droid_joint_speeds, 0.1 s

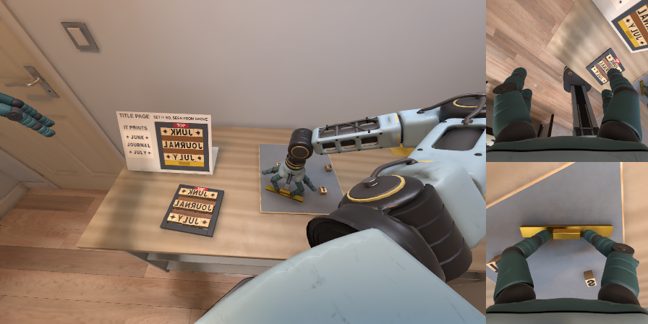R joints 33 98 -65 128 75 -60 4, 305 -385 36, 0 0 -100, 86 52 0, 46, tips 19 -31 131, 19 31 131, -19 94 113, -19 -94 113. L joints 128 18 -122 55 -51 97 -61, 564 169 382, 0 0 -100, 0 -100 0, 112, tips 19 66 131, 19 -66 131, -19 -66 131, -19 66 131. Torso joints 705. Base. Head -36 50. Camera 115 -47 601, 52 -38 -77, -59 -81 0

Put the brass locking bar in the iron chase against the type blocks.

[0.00, 0.00, 0.00, 0.00, 0.00, 0.00, 0.00, 0.69, 0.000, 0.000, 0.000, 0.000, 0.000, 0.000, 0.000, 0.000, 0.000, 0.000, 0.000, 0.000, 0.00, 0.00, 0.00, 0.00, 0.00, 0.00, 0.00, 0.00, 0.000, 0.000, 0.000, 0.000, 0.000, 0.000, 0.000, 0.000, 0.000, 0.000, 0.000, 0.000, 0.000, 0.000, 0.000, 0.00, 0.00, 0.00]
